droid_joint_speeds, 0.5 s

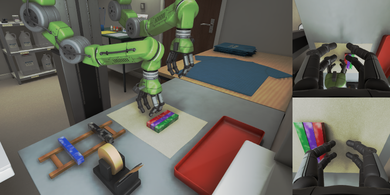R joints -30 -11 48 64 136 124 -16, 434 0 27, 1 0 -100, -100 -4 -1, 26, tips 18 -21 146, 18 21 146, -18 20 146, -18 -21 146. L joints -6 -26 80 61 116 153 -59, 456 162 160, 0 0 -100, 100 0 0, 23, tips 18 20 147, 18 -19 146, -18 -19 146, -18 19 146. Torso joints 754. Base. Camera 849 -459 425, -60 64 -48, 72 69 1

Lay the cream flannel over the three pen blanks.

[0.14, -0.60, 0.12, 0.54, -0.05, 0.10, -0.15, 0.81, 0.000, 0.002, 0.000, 0.000, 0.005, 0.002, 0.000, 0.005, 0.002, 0.000, -0.005, 0.002, -0.36, -0.52, -0.22, 0.64, 0.21, -0.25, 0.59, 0.81, 0.000, 0.000, 0.000, 0.000, 0.000, 0.000, 0.000, 0.000, 0.000, 0.000, 0.000, 0.000, 0.001, 0.000, 0.000, 0.000]
